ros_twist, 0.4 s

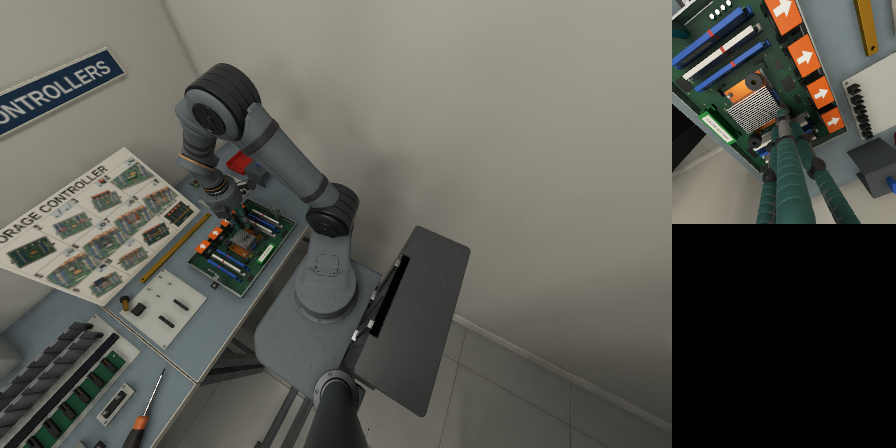R 461 -81 67, 0 1 -100, 98 21 0, 22. Base. Camera -27 110 751, 25 -44 -86, -87 -49 0

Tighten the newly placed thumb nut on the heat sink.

twist: {linear: {x: -0.001, y: -0.002, z: -0.001}, angular: {x: -0.02, y: 0.01, z: -2.04}}
gripper: {position: 0.012}
cmd_vel: {linear: {x: 0.000, y: 0.000}, angular: {z: 0.000}}
